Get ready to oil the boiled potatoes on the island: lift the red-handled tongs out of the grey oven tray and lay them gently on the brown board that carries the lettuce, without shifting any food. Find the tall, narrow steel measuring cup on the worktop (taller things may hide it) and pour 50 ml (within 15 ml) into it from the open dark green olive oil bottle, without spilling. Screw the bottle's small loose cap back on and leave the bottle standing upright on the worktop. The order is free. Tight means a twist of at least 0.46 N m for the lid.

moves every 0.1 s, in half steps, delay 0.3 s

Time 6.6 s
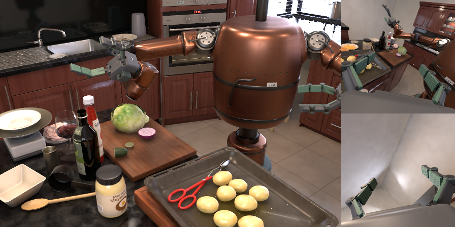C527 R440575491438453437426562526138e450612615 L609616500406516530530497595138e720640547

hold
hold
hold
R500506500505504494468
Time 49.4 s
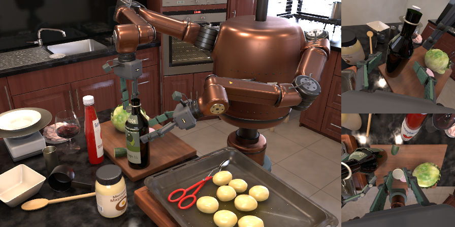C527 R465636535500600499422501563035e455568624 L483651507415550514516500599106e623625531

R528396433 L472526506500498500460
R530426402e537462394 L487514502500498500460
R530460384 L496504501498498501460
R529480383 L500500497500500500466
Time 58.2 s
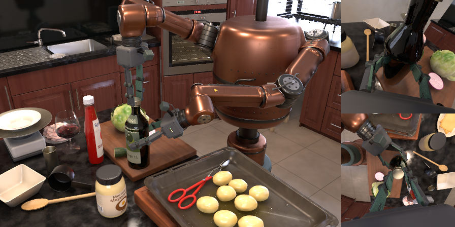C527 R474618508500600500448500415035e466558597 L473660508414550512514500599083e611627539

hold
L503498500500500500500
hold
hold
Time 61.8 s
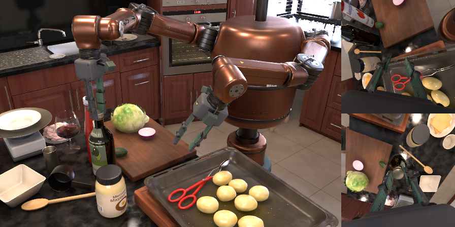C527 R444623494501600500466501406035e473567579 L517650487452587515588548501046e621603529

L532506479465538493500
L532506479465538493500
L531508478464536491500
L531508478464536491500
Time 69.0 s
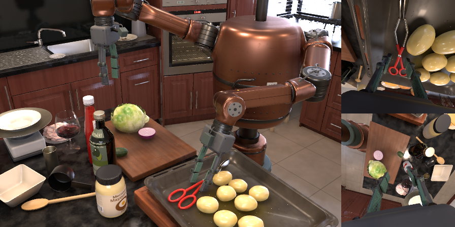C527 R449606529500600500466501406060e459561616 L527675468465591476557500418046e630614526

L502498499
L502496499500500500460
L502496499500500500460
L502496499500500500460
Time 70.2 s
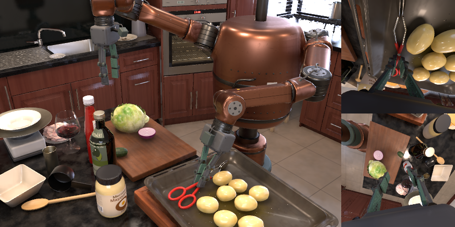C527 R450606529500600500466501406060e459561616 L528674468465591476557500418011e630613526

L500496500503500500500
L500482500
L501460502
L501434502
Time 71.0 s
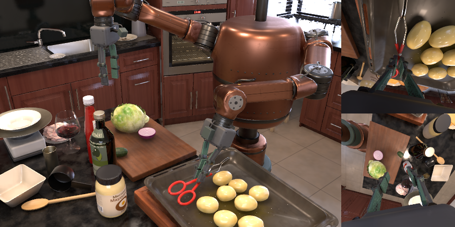C527 R449606529501600501466501406060e459561616 L527668468465591476556500417008e630611525

L501456502
hold
L503490500
hold
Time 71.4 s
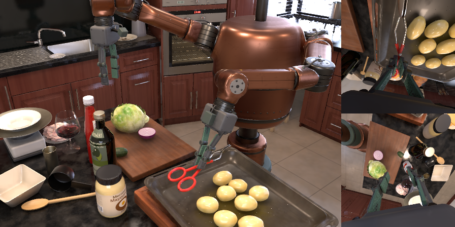C527 R449606529500600500466501406060e459561616 L527655468465591476556500417008e630604525

hold
L487500519500502500500e497496502
L471500541500504500500e489496505
L449502569500508500500e477496509
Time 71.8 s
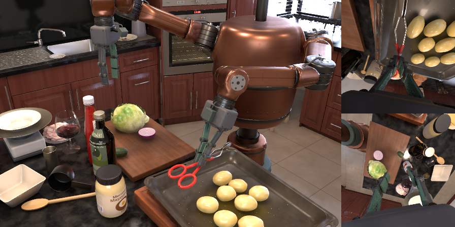C527 R449606529500600500466501406060e459561616 L528653468465591476556500417008e630603525

L433504591500510500500e468500513
L423506605500512500500e459502518
L416506613500512500500e452500522
L416504615500512500500
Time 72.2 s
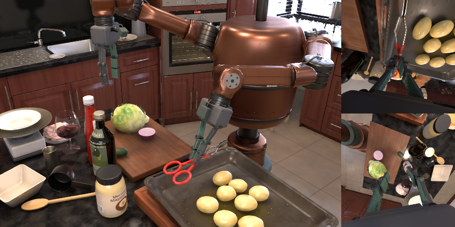C527 R450606529500600500466501406060e459561616 L523654474464591477555500416008e629602525

L414506617500512500500
L415508618500512500500
L416512615500512500500
L421524609500510503500
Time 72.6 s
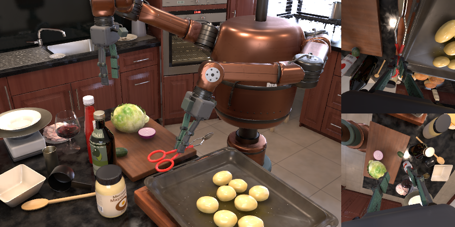C527 R449606529500600501466501406060e459561616 L510655490463591479549500413008e622602528

L428542599500510503500
L441564582
L452580567
L464582549
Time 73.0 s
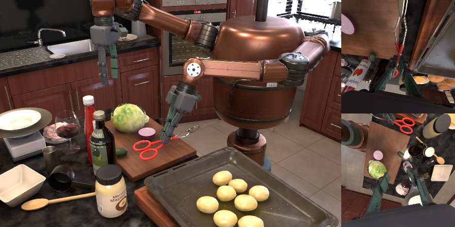C527 R449606529500600500466501406060e459561616 L497657508462591481544500410008e612603534

L476576535e475538523
L485564521e485528516
L495554511
L501536504
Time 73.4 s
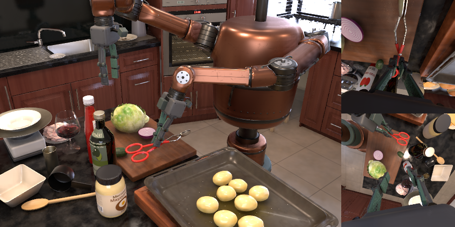C527 R449606529500600500466501406060e459561616 L490669518461591482542500409008e605609539

L501520502
hold
hold
hold
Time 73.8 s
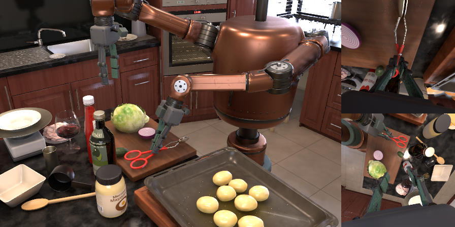C527 R449606529500600500466501406060e459561616 L488677520461590482542500409008e603613541

hold
hold
L503502500
L503508500
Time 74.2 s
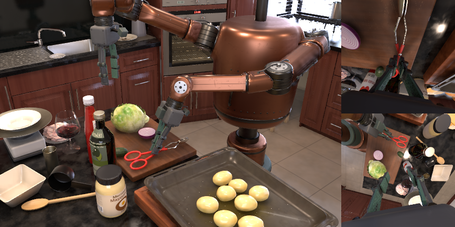C527 R449606529500600500466501406060e459561616 L488678520461590482542500409008e603614541

L503512500
L502514499
L500514500
L501498502
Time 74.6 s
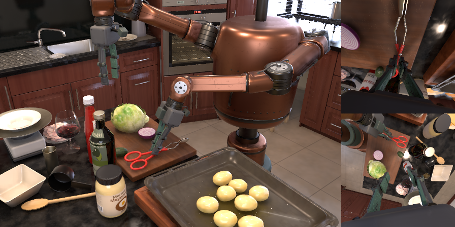C527 R449606529500600500466501406060e459561616 L488678520461590482542500409008e603614541

hold
hold
hold
hold
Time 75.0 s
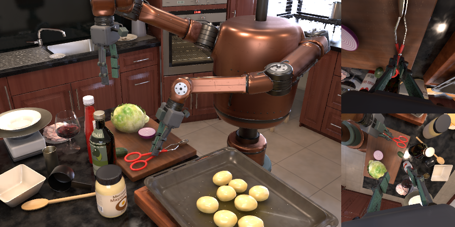C527 R450606529500600500466501406060e459561616 L488679520461590481542500409008e603615542

hold
L502498499500500500534
hold
hold
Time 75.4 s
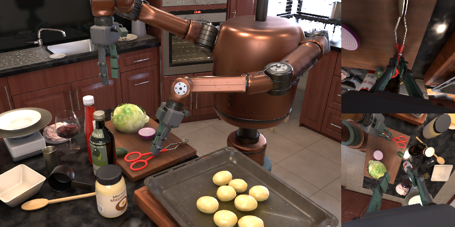C527 R449606529500600500466501406060e459561616 L488679520461590482542500409008e603615542

hold
hold
hold
L501500502
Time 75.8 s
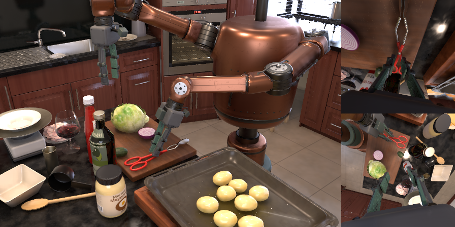C527 R449606529500600500466501406060e459561616 L488679520461590482542500409026e603615542

hold
L503498500
L510482503
L517460507
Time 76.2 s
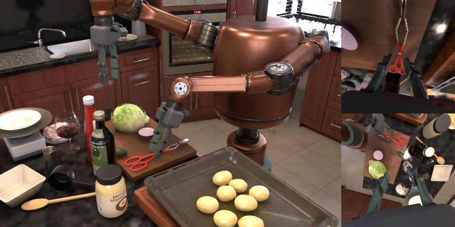C527 R449606529500600500466501406060e459561616 L488679519461590482542500409042e603615542

L525436511
L533418515
L538398519
L545380522e539434465
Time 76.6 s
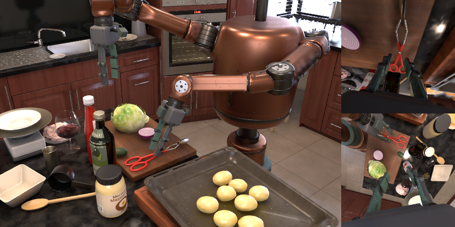C527 R449606529501600500466501406060e459561616 L489676520461590482542500409042e604614541

L547370520
L547370520
L538390519
L531414515
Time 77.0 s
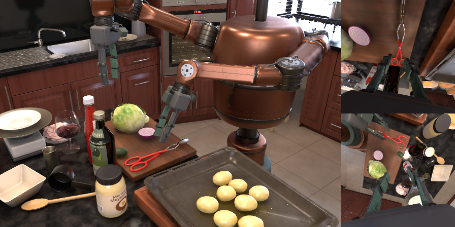C527 R449606529501600500466501406060e459561616 L495661523461590482542500409042e610608535

L520448510500500497500
hold
hold
hold
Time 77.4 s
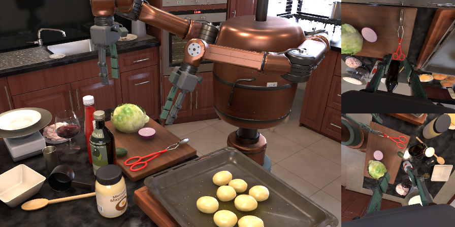C527 R449606529501600500466501406060e459561616 L501644525461590482542500409042e615598532

hold
hold
hold
hold
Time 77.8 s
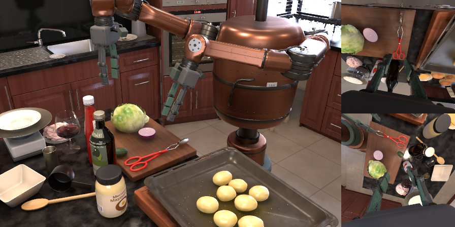C527 R449606529500600500466501406060e459561616 L502642526462591482542500409042e616596531

hold
hold
hold
hold
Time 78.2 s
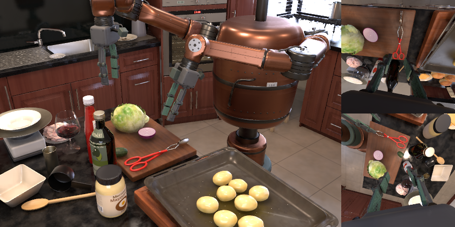C527 R449606529500600500466501406060e459561616 L502642526462591482542500409042e616596531

hold
hold
hold
hold
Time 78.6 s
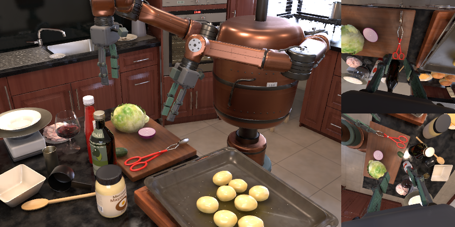C527 R449606529500600500466501406060e459561616 L502642526462591482542500409042e616596531

hold
hold
hold
hold
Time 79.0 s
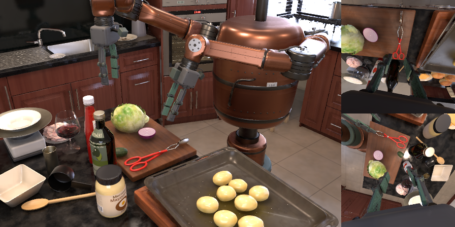C527 R449606529500600500466501406060e459561616 L502642526462591482542500409042e616596531

done
